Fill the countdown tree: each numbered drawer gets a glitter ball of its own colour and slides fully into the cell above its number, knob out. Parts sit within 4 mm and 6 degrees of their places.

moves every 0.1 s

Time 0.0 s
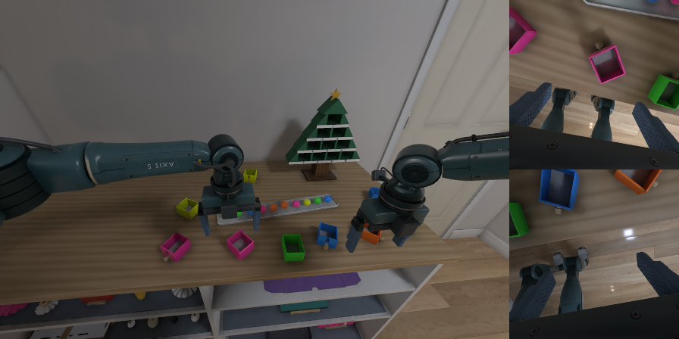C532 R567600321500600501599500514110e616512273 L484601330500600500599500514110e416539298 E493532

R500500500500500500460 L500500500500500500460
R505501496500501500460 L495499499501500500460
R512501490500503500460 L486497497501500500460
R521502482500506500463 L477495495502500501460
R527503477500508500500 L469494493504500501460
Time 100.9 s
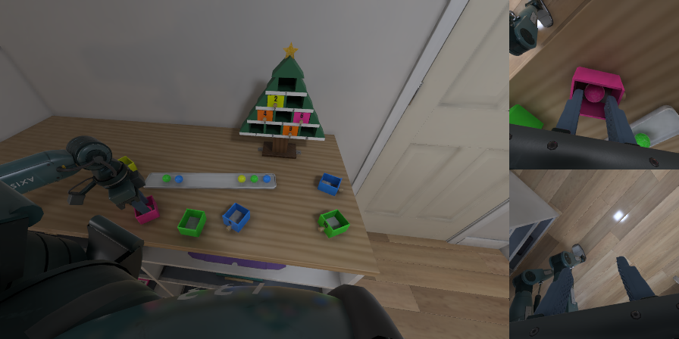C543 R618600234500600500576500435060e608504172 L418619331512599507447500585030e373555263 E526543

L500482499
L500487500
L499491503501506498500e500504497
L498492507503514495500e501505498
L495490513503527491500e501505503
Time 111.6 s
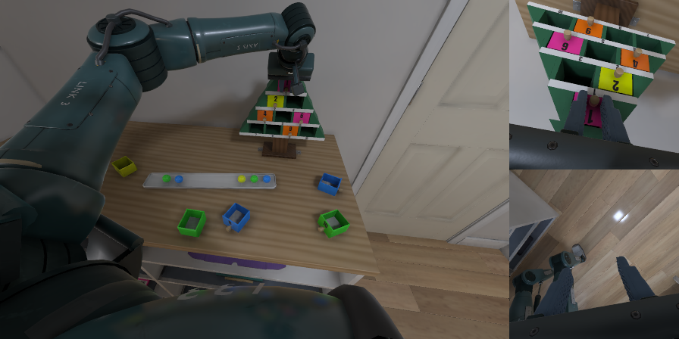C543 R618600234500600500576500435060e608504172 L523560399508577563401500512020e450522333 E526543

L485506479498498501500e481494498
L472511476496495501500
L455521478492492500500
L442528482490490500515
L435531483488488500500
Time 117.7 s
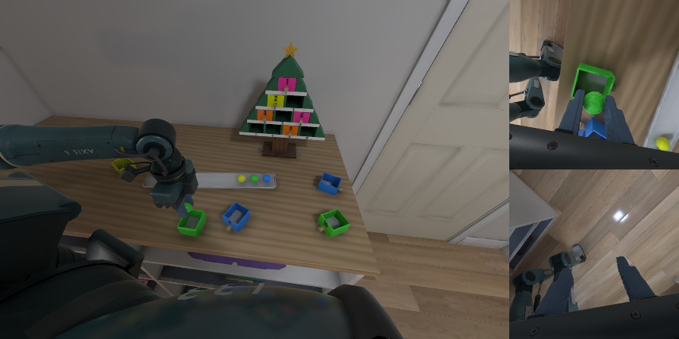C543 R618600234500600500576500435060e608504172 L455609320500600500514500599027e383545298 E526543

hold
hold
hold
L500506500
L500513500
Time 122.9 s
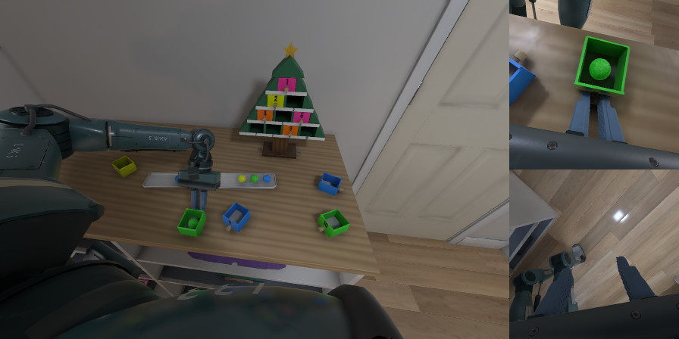C543 R618600234500600500576500435060e608504172 L456625330491585448401500516012e403550320 E526543

hold
hold
L500500500500500500497
L500500500500500500497
L500500500500500500504
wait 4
L502494502500504500500
L506489506500510500500
L515490512500522500500
L523494518500533500500
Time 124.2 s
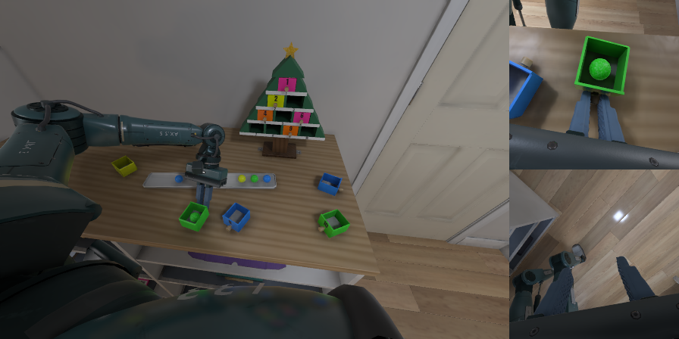C543 R618600234500600500576500435060e608504172 L461622333480585451408500538012e408550323 E526543

L529494523500541500500e550497526
L531493525500544500500e554496523
L532491526500546500500e552494518
L532489526500546500500e548491513
L533486527501546500500e544483509
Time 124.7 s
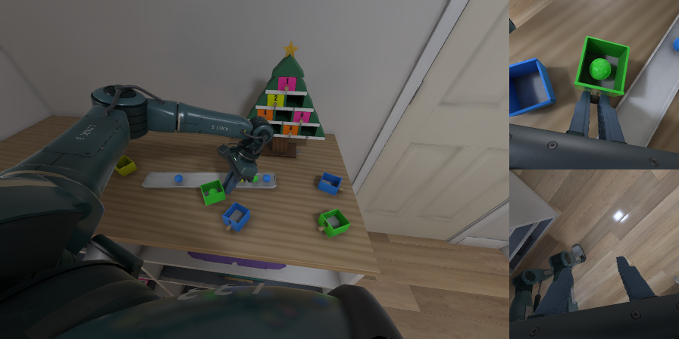C543 R618599234500600500576500435060e607503172 L477617347450585481466501594012e434547334 E526543

L533484527501545500500e539478505
L533482526500545500500
L532481525500545500500
L533479524500546500500
L534477524500546500500
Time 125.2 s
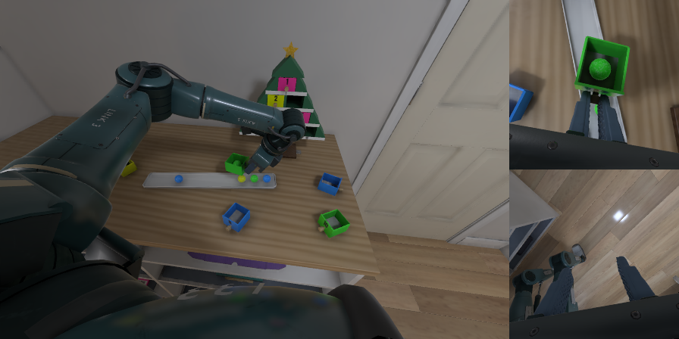C543 R618600234500600500576500435060e608504172 L495607361454585525548500588012e449537336 E526543

L534475524500546500500
L533474522500545500500
L533473521500546500500
L533472520500546500500
L532473523500543500500
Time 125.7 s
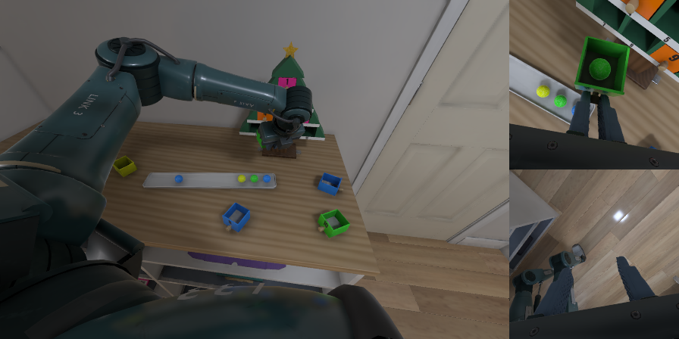C543 R618600234500600500576500435060e608504172 L513592373488585552597500523012e448529335 E526543

L528476525500537500500
L521483523500527500500
L512490516500516500500
L505495509500508500500
hold
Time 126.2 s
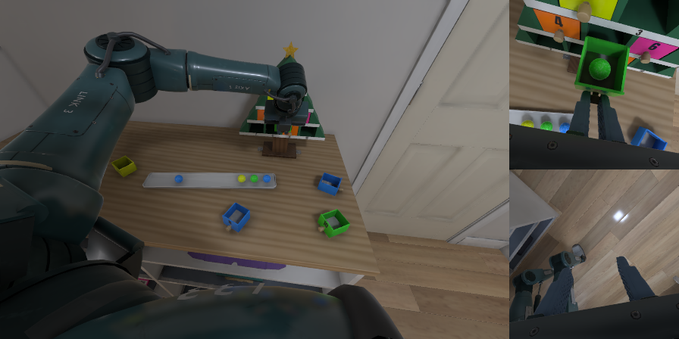C543 R618600234500600500576500435060e608504172 L521586381507585552599500488012e445527334 E526543

hold
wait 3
L500501499
hold
hold
hold
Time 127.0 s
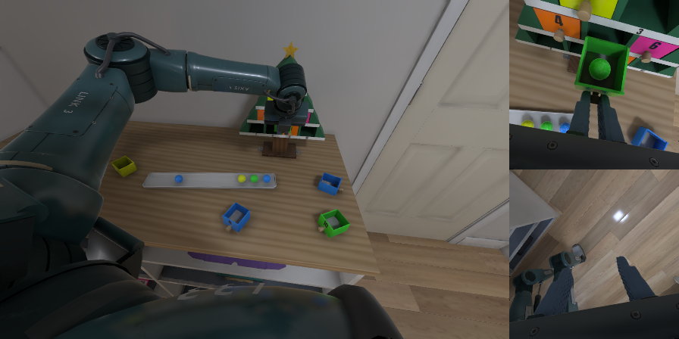C543 R618600234500600500576500435060e608504172 L521586381506585552599500488012e445528334 E526543

L500500502
L501500504
L501501505500500501500
L501501505
L501501506
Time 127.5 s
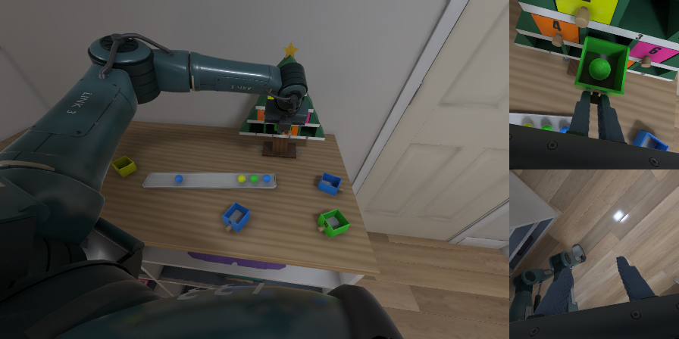C543 R618600234500600500576500435060e608504172 L521586383506585552599501488012e446528334 E526543

L501500506
L501500505
L501500504
L501500503
L500500502
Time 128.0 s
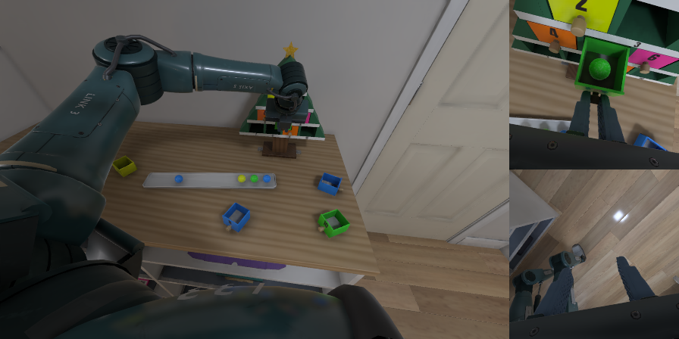C543 R618600234500600500576500435060e608504172 L521586386506585552599501488012e447528334 E526543

hold
hold
hold
L501500506
L501500513500500499500
L503500520
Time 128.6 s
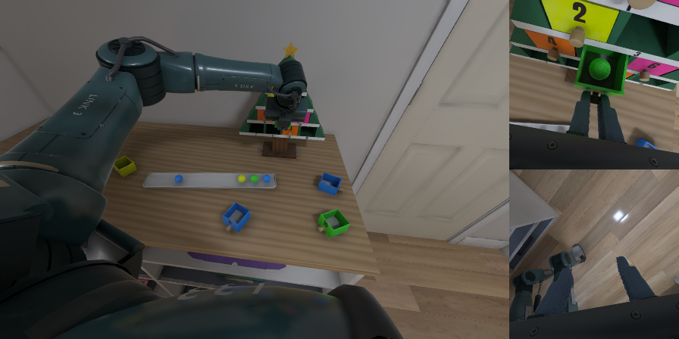C543 R618600234500600500576500435060e608504172 L522587389506585552599500488012e448529335 E526543

L503500524
L503500523501500500500
L503500520501500500510
L502500514501500500508
L501500509
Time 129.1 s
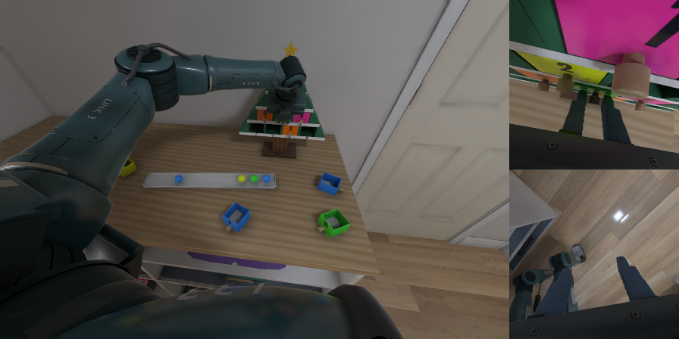C543 R618600234500600500576500435060e608504172 L523587399506585553599500488021e453531335 E526543

hold
hold
hold
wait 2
L499500493
L496501485499499500500
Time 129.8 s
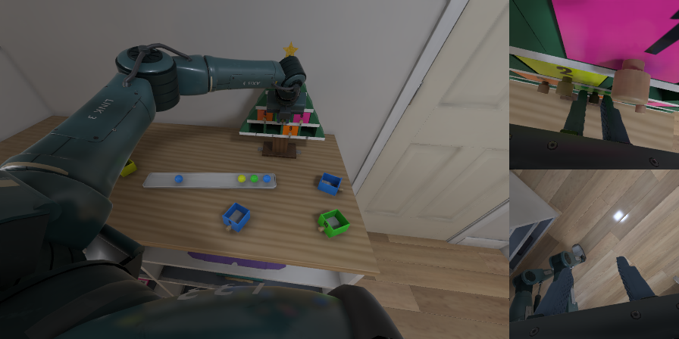C543 R618600234500600500576500435060e608504172 L523587399506584553599500488020e453531335 E526543

L487506476494494500500
L476512470488487500518
L462521466479477499500
L451528464472469496500
L446531464468465492500
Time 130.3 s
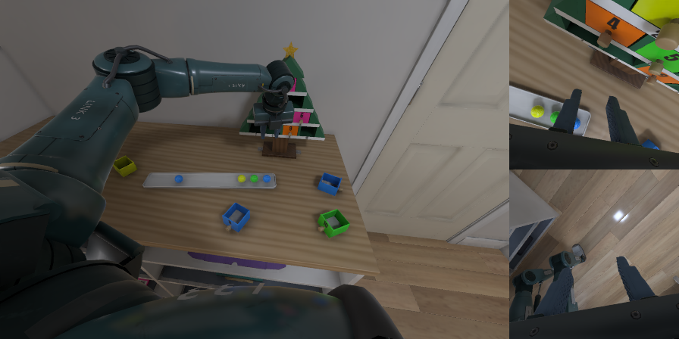C543 R618600234500600500576500435060e607504172 L508595383496596528598498519038e442533335 E526543

L446532463467463489500
L455534466472467487500
L465535470478472487500
L478529479486481490500
L488519488492489494500
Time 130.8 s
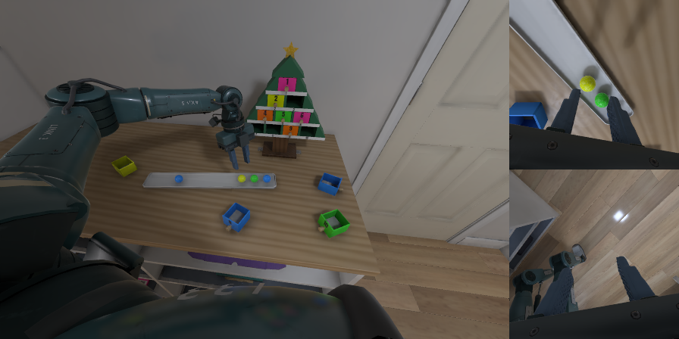C543 R618599234500600500576500435060e608504172 L487612367514598486573499568038e420545330 E526543

L496509495
L499503499499499499500
hold
hold
hold
hold
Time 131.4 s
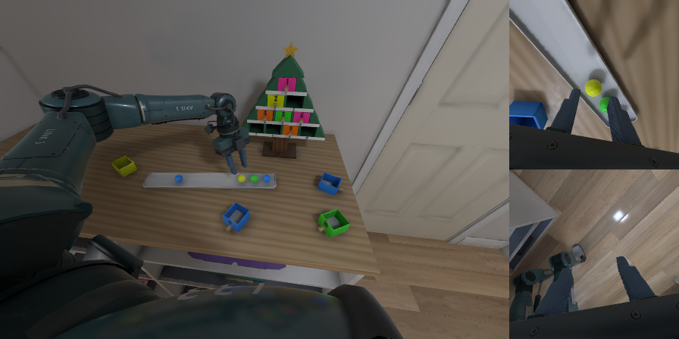C543 R618600234500600500576500435060e608504172 L485614366518597483570499571038e418546329 E526543

L502507499500500501497
L503515497e506502503
L503521496
L503521496500501500500
L503517496
